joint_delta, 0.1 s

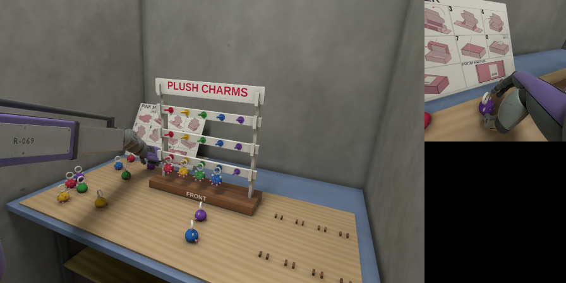R joints -21 73 237 -33 -30 93, 861 276 54, 35 45 -82, 79 -61 0, 47, tips 15 17 122, 24 78 123, 7 79 123, -8 31 78, -18 32 70. Torso joints 695. Base. Camera 16 -500 515, 84 46 -30, 49 -87 4

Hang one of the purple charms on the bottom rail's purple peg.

R497494509491504512499t500500500i500498500m500500500r500500500l500499501 B500500500
